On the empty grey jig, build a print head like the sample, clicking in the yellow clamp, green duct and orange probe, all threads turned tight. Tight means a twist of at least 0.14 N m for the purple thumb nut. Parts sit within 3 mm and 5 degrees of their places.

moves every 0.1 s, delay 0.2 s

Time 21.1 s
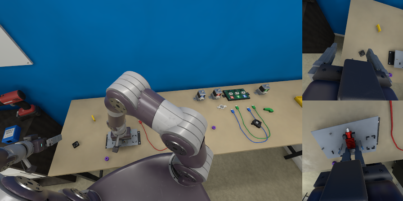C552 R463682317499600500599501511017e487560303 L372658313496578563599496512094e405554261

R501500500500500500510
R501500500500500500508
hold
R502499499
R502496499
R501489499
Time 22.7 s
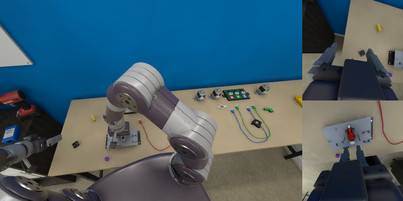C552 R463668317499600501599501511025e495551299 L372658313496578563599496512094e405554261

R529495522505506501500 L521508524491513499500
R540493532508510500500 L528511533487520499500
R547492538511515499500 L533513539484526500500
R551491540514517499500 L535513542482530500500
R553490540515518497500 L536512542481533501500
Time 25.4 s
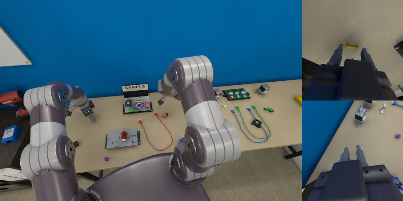C552 R544654378547578542571496429025e525554312 L405681358500600500560500420057e422577309

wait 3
L499504499499502500500
L499509500499504500500
L499512500
L500512499
L500507499
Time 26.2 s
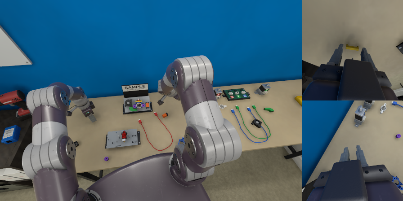C552 R544654378547578542571496429025e525554312 L404684358500600499557499418057e421580310

R500499499 L500501499
hold
hold
L500499499500500500460
L500499499500500500460
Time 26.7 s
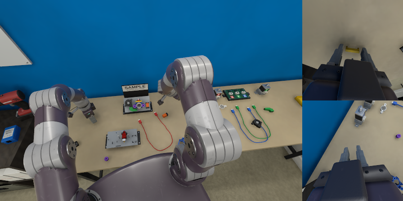C552 R544654378547578542571496429025e525554312 L404686358500600499557500418057e421582311

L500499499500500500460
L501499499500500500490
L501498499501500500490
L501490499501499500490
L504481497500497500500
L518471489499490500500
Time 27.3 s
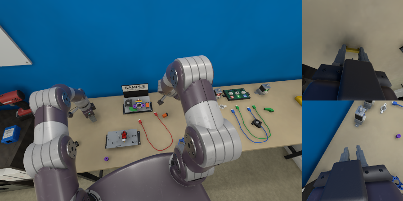C552 R544654378547578542571496429025e525554312 L405686358500600500557500418041e421580310

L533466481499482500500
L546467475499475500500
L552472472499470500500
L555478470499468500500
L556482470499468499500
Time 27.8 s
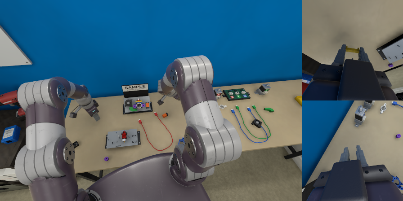C552 R544654378547578542571496429025e525554312 L420670350499600500580501440041e433561302

L556485469499468499500
L556490468499469499500
L552497471500474499500
L544504475499480499500
L528509484499487499500
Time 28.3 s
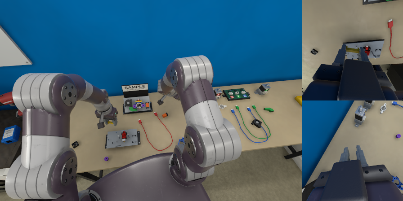C552 R544654379547578542571496429025e525554313 L450663334499600500600501494041e450550292

L514511492500493499500
L505507496
L501502498500499500500
hold
L500499498
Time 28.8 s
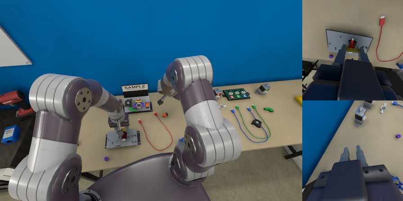C552 R544654379547578542571496429025e525554312 L461667328500600499599500511041e455551293

hold
hold
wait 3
L499505500501499500500
L498511500
L498512500
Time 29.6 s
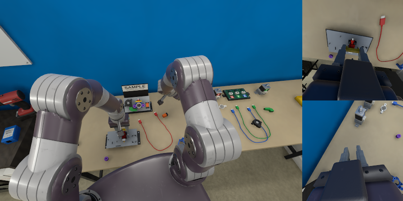C552 R544654379547578542571496429025e525554313 L461667328500600500599500512041e455552293

L499511499
L499506499
hold
L500499498
hold
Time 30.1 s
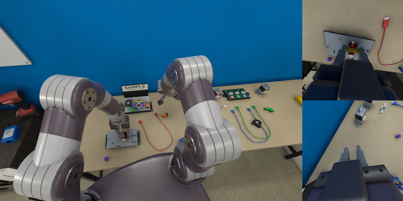C552 R544654379547578542571496429025e525554312 L461673329500600500599500512041e455555296

hold
hold
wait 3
L500501499
L500503499500499500500
L499503499
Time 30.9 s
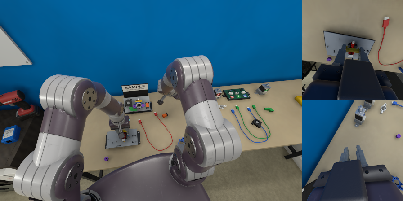C552 R544654379547578542571496429025e525554313 L461673329500600500599500512041e455555296

L499503499
L500503499
L500503499
L500503499
L499503499
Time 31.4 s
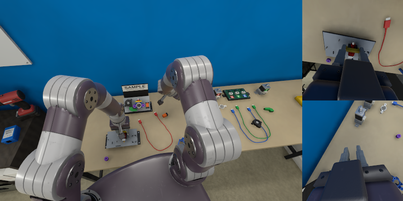C552 R544654379547578542571496429025e525554313 L461675329500600500599500513041e455557297

L499503498
L500502498
L500502499
L499503499
L500499499
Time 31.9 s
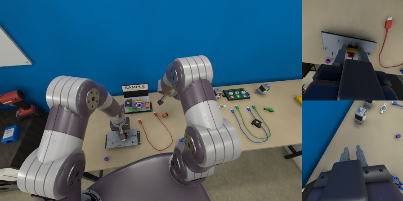C552 R544654379547578542571496429025e525554313 L461677329500600500599500513041e456558298

hold
hold
hold
hold
hold
L499498500
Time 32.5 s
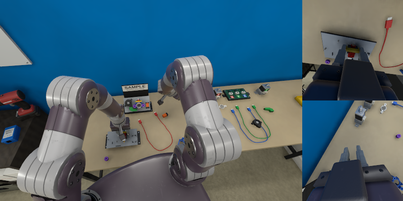C552 R544654379547578542571496429025e525554313 L461677329500600500599500513041e455558298

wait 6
L500499499500500500500
hold
hold
hold
L500499499500500500510
L500499499500500500508
hold
hold
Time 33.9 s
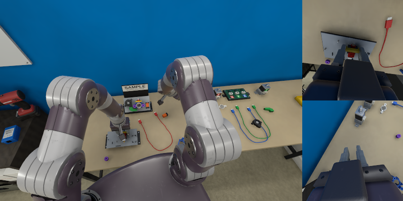C552 R544654379547578542571496429025e525554313 L461677329501600500599499513049e455558298

L499497499
L499489499
L498479499501500501500
L497468498501499501500
L488464497502496502500
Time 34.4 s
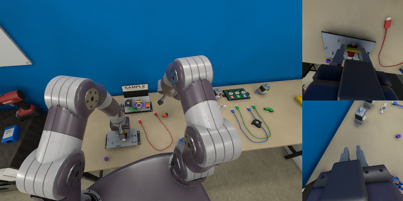C552 R544654379547578542571496429025e525554312 L460672329500600501599500513049e455554295

L467470493504491504500
L449479490507486506500
L440486489509482508500
L438491488509480510500
L439494487508479512500
